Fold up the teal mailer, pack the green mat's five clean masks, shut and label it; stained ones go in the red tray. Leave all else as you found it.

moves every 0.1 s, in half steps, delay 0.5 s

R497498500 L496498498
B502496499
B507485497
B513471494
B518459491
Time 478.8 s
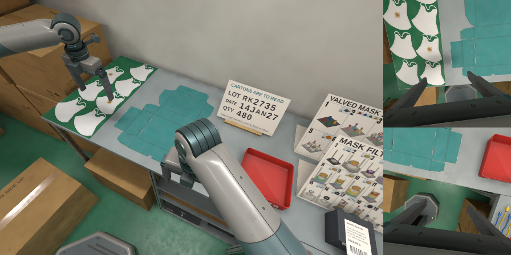C553 R508639296500600500593500464128e546585221 L410640394500600500593500464128e333584360

B522450489
L507498496 B524446488
B523447489
B520454490
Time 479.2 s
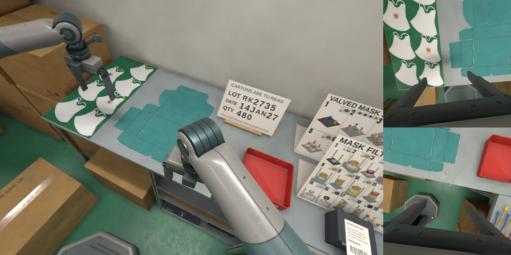C553 R513638296501600500593499463128e553585221 L416639394501600500593499464128e340584361

B516464492
B510477494
hold
hold
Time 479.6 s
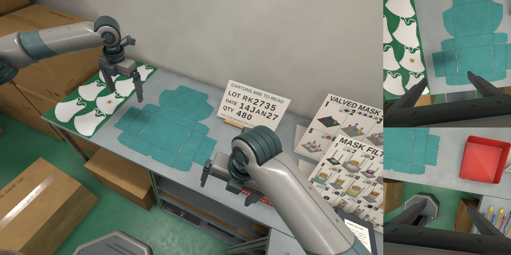C553 R539639292500600500592500461128e571585217 L445640394500600500592500461128e362584363

hold
hold
hold
R506502498
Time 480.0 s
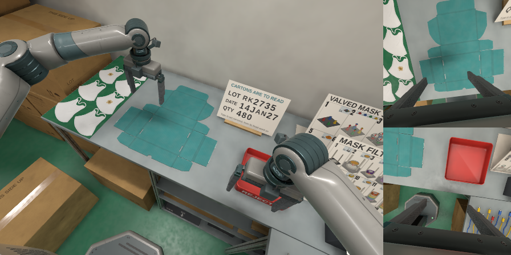C553 R555639290499600500591501459128e588585213 L464640393499600500591501459128e382584364

hold
hold
hold
L496498498
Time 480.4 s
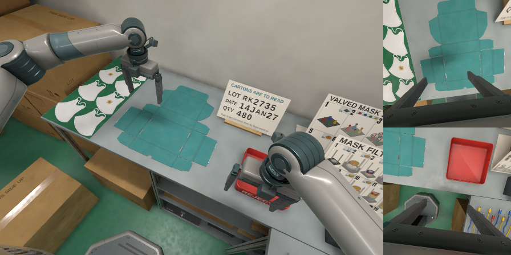C553 R554639290500600500591500459128e588585213 L462640393500600500591500459128e383584364

hold
hold
hold
R494498505 L497500500
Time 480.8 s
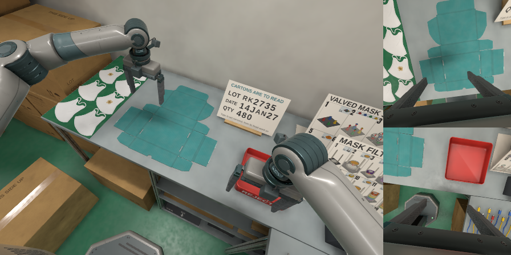C553 R554639289500600500591500459128e588585213 L463640393500600500591500459128e383584364

R479506538 L494512505502500499500
R463516577501500502492 L492524512503500497500
R451524610 L491536518
R444528627501500502490 L491540520503500497500
